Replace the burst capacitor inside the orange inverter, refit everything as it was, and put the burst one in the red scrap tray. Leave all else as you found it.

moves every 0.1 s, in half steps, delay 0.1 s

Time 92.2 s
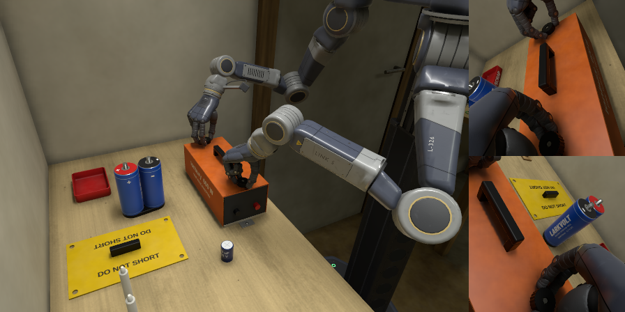C531 R480619478500600501454501411024t517526624i524565625m506566625r490542557l479541551e557592531 L508619421500600501580500439024t515473624i524434626m506434625r490459557l479459551e584588354

R498498502498396500500l500501500 L502498500498394500500t503475491i498514495m500512495
R498498502498402500500 L502498500498400500500t503472490i497516495m500513495l500499500
R498498500500406500500t500536484i497482494m500481492 L502498500498408500500i497515495e465514557
R498498498500408500500t499533487i498484495m500483493 L502500500498410498500t503473490r499499500
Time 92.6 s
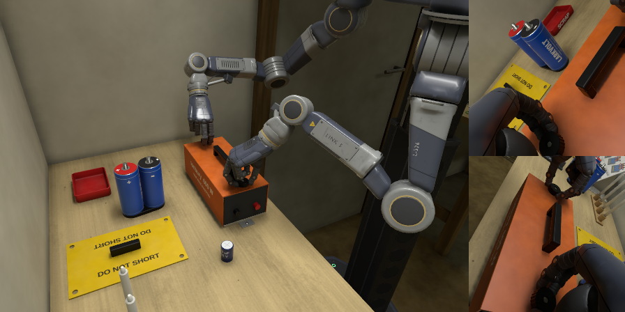C531 R480619478500600500537500407022t517528624i524565625m505566625r490543556l478542551e534577533 L508619421500600501598500520023t515473624i524435625m506435625r490457556l478458551e587600377

R498498498500406500500t498530488i498485495m500484493 L502500500500408498500t503475491i497514495m500512495
R498498498500414500500t498527490i498487496m500486495l500500499 L502498500498416500500t503478493i498512496m500511496e416484528
R500498498500450500500t497524491i497489496m501488495 L502498500498450500500t503480493m500510496
Rt497522493i498489497 L502498500498482500500t502480494i498511496m500509496
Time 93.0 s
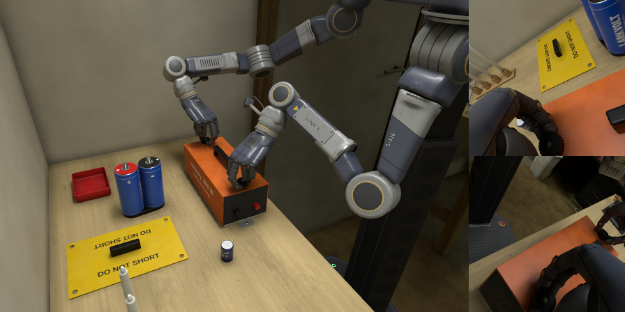C531 R480619478501600500581500441023t517528624i524565625m506566625r490543556l478542551e522567525 L508619421499600501572500569024t515474624i524436625m506435625r490457556l478458551e573597382

R500498498500496502500t496520493i498490497 Lt503481495i498510497m500509497
Lt503479494i498511497
Lt503477492i498512496m500511495
Rt499515496i498493498m499490497 L502498500500502498500t502483495i498509497m500508497
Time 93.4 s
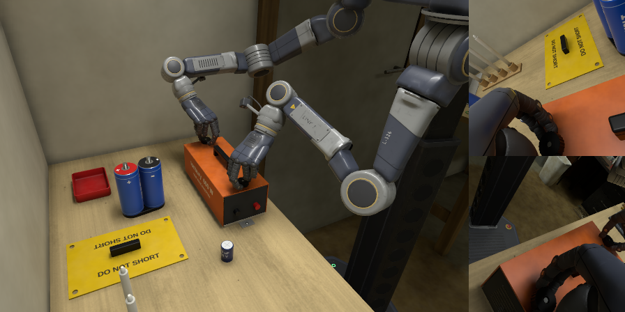C531 R480619478500600500582500442023t515527624i525565625m507567625r490543556l478542551e522567524 L508619421499600500571501571024t515473624i524435625m506435625r490457556l478458551e572597383

R500498496500504500500t500505499i500498499m500497499 L502498500500504498500t500495499i499503499m500502499
R500498496500516500500t500499500i500501500m500501500e505500510 L502498500500516500500t500501500i500499500m500499500
R500498498498548502500t500498500i500502500m500502500 L502500498502548500500t500503500i500498500m500498500
R502498498500578502500t500497500i500503500m500503500 L504500498502578500500t500503500i500497500m500497500e574514473
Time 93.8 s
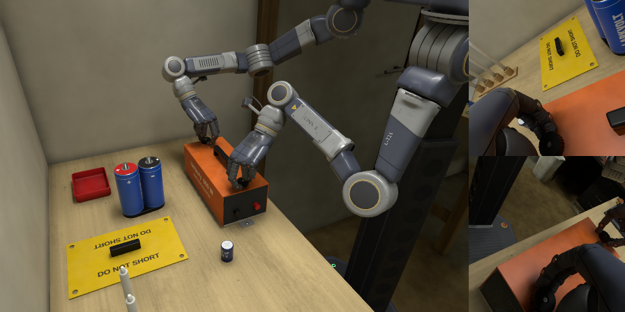C531 R479619478500600500571500429028t515525624i525567625m507569625r490543556l478542551e525569528 L508619421501600500582499557028t516476624i524434625m506433625r490457556l478458551e577598381

R502498500500590502500t500495500i500504500m500504500 L504498500500590500500t499504500i500495500m500495500
R502498500500592502500t500496500i499504500r500500503l500499501 L504498500500592502500r500500503l500500503e564504472
R502498498500594500500t500498500m500501500r500500504l501498505 L502498500500594502500t500501500r500502506l501502505
R504500498500600500500i499501500r500497507l501497505e585556510 L502500498500600500500m501499500r501504505l501503506
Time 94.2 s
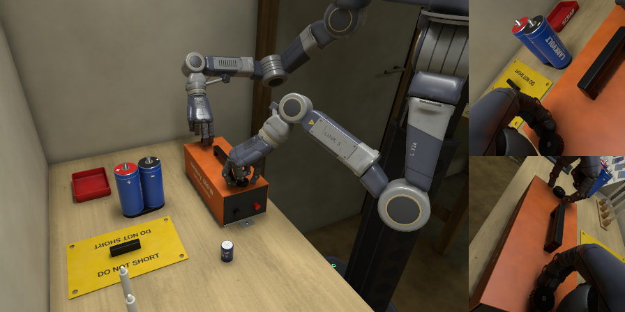C531 R479619478500600501508501400036t515521624i524572625m507573625r490543559l478541552e541582535 L508619421500600500600500490036t515479624i524429625m506428625r490458559l478459554e590599373

R502500498500606500500r500498505l501499506 L502502496500606500500r500502505
R502498498498608500500r500499502 L501502494500608500500r500501503l500500502
R504498498500610500500m499500500r500500502l500501503 L502500496502610500500l500500502
R504498498500612500500r500500502l500500502 L502498498502612498500r500500502
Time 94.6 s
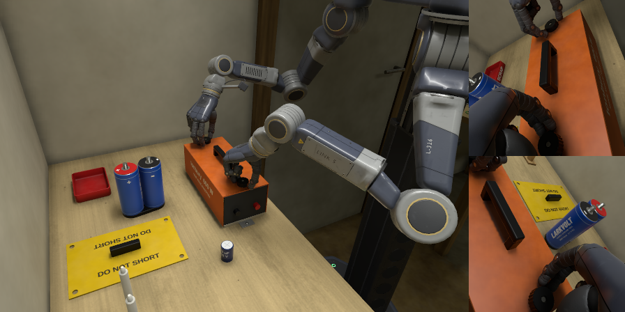C531 R479619478501600500433501426036t515521624i524572625m507572625r490541563l478540558e560594530 L509619421500600499561500421036t515479624i524429625m506428625r490460564l478460558e582587353

R502500500500614502500 L500498498500614500500r500500502
R502500500502612500500r500500502 L500498500500614500500
R502500500502610500500 L500498500502612500500
R502500502502610500500e452492478 L500498502502610500500
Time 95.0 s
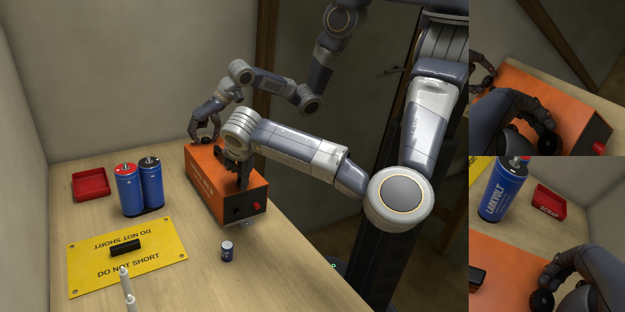C531 R479619478500600500400500502036t515521624i524572625m506572625r490541566l478539559e565600517 L508619420500600500480500402036t515479624i524429625m507428625r490460566l478461559e561574351

R502502502502608500500 L500498502500608500500
R500500500502578500500 L500496502500576500500
R502498498502534500500 L502498502502532500500
hold
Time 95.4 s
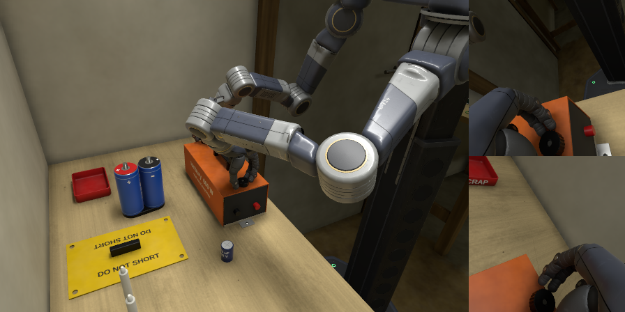C531 R479619478500600500417500555036t515521624i524572625m506572625r490541566l478539559e555597514 L508619421500600500431501427036t515479624i524429625m507428625r490460566l478461559e547567358

R506498499
hold
hold
L500500502
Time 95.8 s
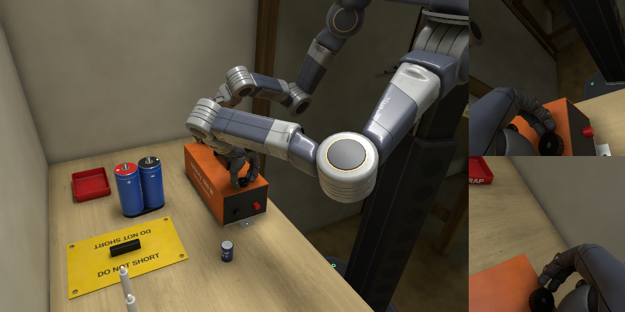C531 R479619478500600500417500555036t515521624i524572625m506572625r490541566l478539559e555597514 L508619421500600501431501427036t515479624i524429625m507428625r490460566l478461559e547567358

R500502500 L500500502
R502502500
hold
hold
Rt500501500i500499500m500498500 Lt500498500i500502500m500502500
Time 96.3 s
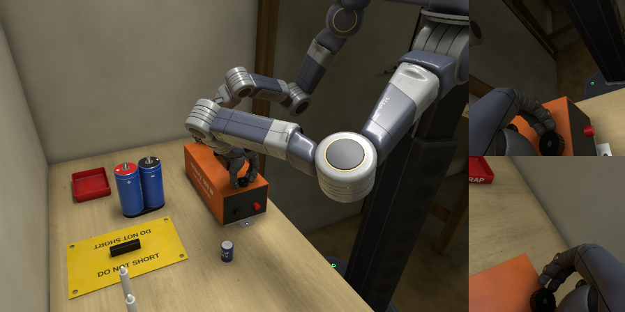C531 R479619478500600500416500555036t515521624i524572625m506572625r490541566l478539559e555597514 L508619421500600501432501427036t515479624i524429625m507428625r490460566l478461559e547567358

Rt500504500i500495500m500495500 Lt500495500i500505500m500505500
Rt500504500 Li500505500m500505500
Rt500504500i500495500m500495500 Lt500496500i500505500m500505500
Rt500501500i500499500m500499500 Li499502499m500502499
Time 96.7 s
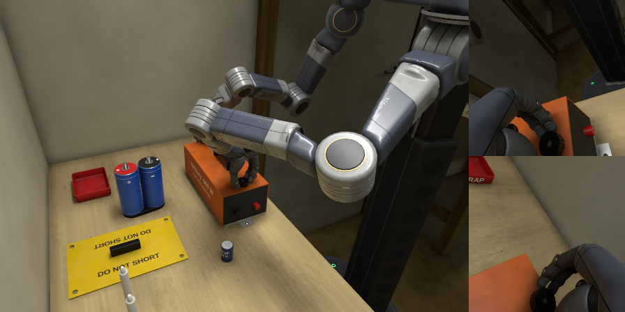C531 R479619478500600500416500555028t515524624i524567625m506567626r490541566l478539559e555597514 L508619421500600501432501427027t515475625i524433626m507433626r490460566l478461559e547567358

Rt502521494i499491497m500491496r500500498l501500499 L502500500t502474491i498513496m499512495r500499498l501500499
Rt505541482i497480493m499481491r500500497l501500497 Lt506455478i497523491m499521489r500500497l501500497
Rt508553467i496473488m499473485 Lt507451473i496526490m499524488r500500497
R500498502500498500500t508551469m499474486r500500497l501500497 Lt507453474m499524488r500500497l501500497
R500498502500466500500t507551469i497473488m500474486r500500497 L504498502498468500500t506456476i496525490m497523489r500500497e522508480
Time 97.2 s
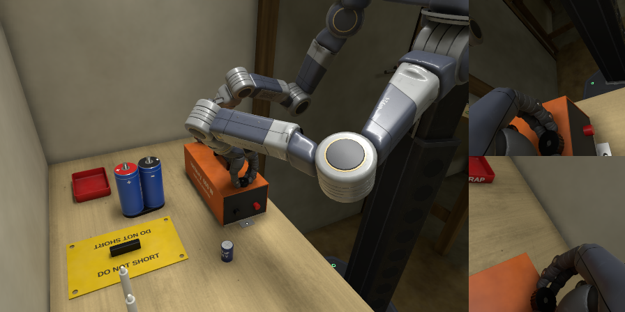C531 R479620478500600500416500555022t516528623i522565625m505565624r490541563l479539557e555597514 L508619421500600501432501427023t515472624i522434625m509434625r490460563l479461557e547567358

R502498502498422500500t506548472i498474489m500475487l500500498 L504500500498422500500t505461481i500522492m498519491r500500497l500500498
R502496502498396500500t503543478i499478492m499479490r500500497l500500498e563512528 L504500502500396502500t501468487i501519494m502514494r500500497l500500498
R502498502500390502500t500536484i500482494m501484493l500500498 L504500500500388502500t500474491i500515496m500511496l500500498
R502498500500388502500t498528489i498486496m502488495r500501497l500501498 L504500500500388500500t501480494i499511497m500509497r500499497l500499498e598548479
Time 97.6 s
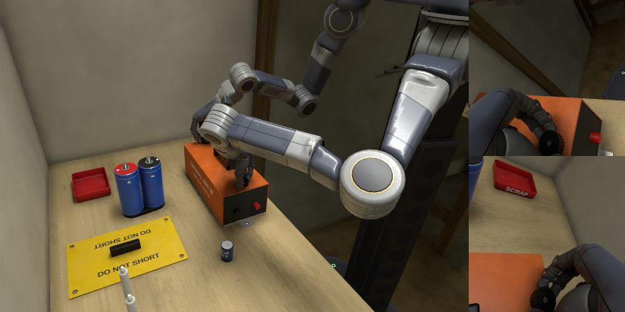C531 R480619478501600500400501509021t518528624i524565625m503564624r490540560l479540555e564599518 L508619421500600499474499404023t516472624i524434625m505435625r490460560l479461554e559573351

R500498500500388502500t496521493i499490497m502491497r500501497l500501498 L502500500500388500500t502484496i499509498m500508498l500499498
R500498500500390500500t496515496i499493498m501493497l500501498 L502500500500390500500t503488497i499506498m501506498
R500498502500392500500t497514496m501494498r499501498 L502500500500392500500t503487497i499507498m500507498r500499499l500499499
R500498502498392500500t498517495i499492498m501492497l500501499 L502500500500392500500t503485496i498508498m500508497
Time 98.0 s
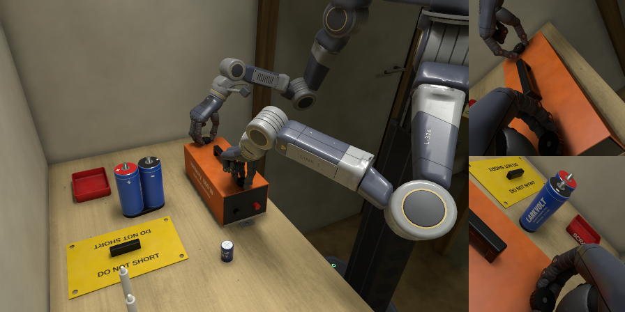C531 R480619478500600501434501425024t516527624i524565625m506565625r490541557l478541552e558593531 L508619421500600500563500422025t513473624i524434625m506434625r490459557l478460552e583587353

R502498502498392500500t498520494i498491498m500491497r500501499 L502500500498392500500t504478493i498511497m500511496r499498499
R502498502500394500500t500530489i497486496m500486494r500501500 L502498500498394500500t505473491i497514496m500514495
R500498500500400500500t502536485i497482494m499482492e407434498 L502498500498400500500t505472489i498515495m499514494
R500498500500406500500 L502500500498406500500t505471489m499514494
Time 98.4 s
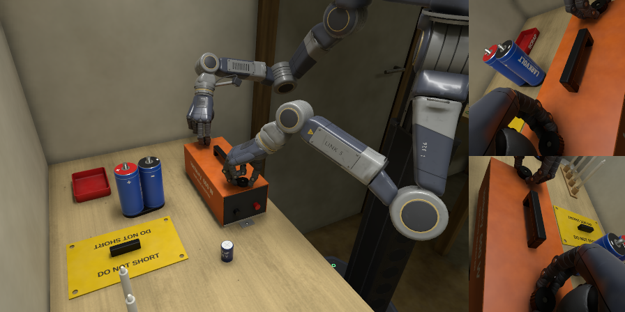C531 R480619478500600500509500400023t515527624i524565625m506566625r490542556l478542551e539580535 L508619421501600500600500491024t514473624i524435625m507435625r490457556l478459551e589599373

R500498500502408500500t501533486i497483494m499483492 L504500500498408500500t505472491i498514496m499513495e446504543
R502498498502408500500t501530488i497485494m500484493 L504500500498408500500
R502498498502412500500t500526491i497487496m501487495r500501499 L502500500498410500500t504475492i497513496m500512496
R502498498502442500500t500522493i497489497m501488496 L502498500498442500500t503479494i498511497m500510497l500499500
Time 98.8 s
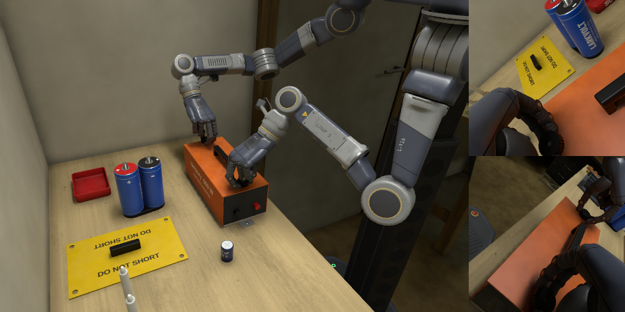C531 R479619478500600499570500429022t515528624i525565625m505566625r490543556l478542551e524568527 L508619421500600500582500557023t515473624i525435626m505435625r490457556l478459551e575598382

R502498498502476500500t499520493i497490497m500489496 L502498500498478500500t503482495i498509497m500508497
Rt499518494i498491497m500490496 L502500500500496500500t503485496i498508498m500507497
Rt498516495m500491496 Lt503487497i498507498m500506498
Rt499519495i498489497m500489496 Lt503486497i499508498
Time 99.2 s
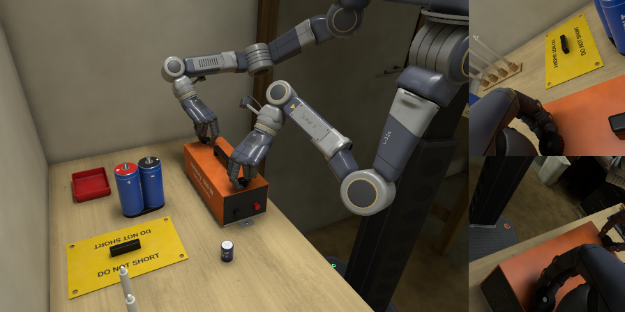C531 R479619478500600499582500442023t515527624i524566625m506566625r490543556l478542551e522567525 L508619421500600500571500570024t515473624i524434626m506434625r490457556l478458551e573597383

Rt499518495i498490497m500490496 Lt502487497i499507498
R502498498502504500500t500507498i499496499m500496499 L502500500500504500500t501495499i500503499m500502499
R502498498500512500500t500499500i500501500m500501500 L502500500500512500500t500501500i500499500m500499500e503500490
R502498500500540500500t500498500i500502500m500502500e522516526 L502500500500540500500t500502500i500498500m500498500
